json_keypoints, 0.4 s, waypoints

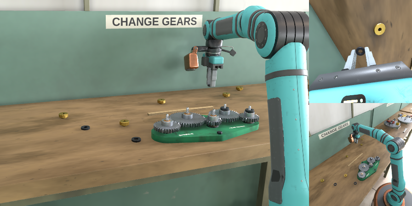R 772 -285 46, 0 0 -100, -97 25 0, 27. Base. Camera -344 660 408, 82 -49 -30, -51 -86 2
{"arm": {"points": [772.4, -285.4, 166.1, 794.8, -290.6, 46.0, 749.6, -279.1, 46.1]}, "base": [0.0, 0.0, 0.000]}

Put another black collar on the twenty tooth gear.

{"arm": {"points": [640.2, -180.4, 201.1, 647.7, -187.7, 81.1, 633.5, -173.3, 81.0]}, "base": [0.0, 0.1, 0.000]}
